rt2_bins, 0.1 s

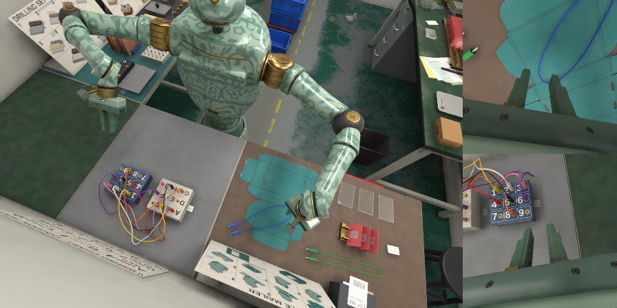R 497 -270 191, 61 5 -79, 9 -100 0, 21. L 527 479 82, 0 0 -100, -60 -80 0, 30. Base. Camera 761 273 875, -44 -11 -89, -36 93 6

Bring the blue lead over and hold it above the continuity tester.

0 128 128 128 128 128 128 207 128 128 126 128 128 128 186 128 128 128
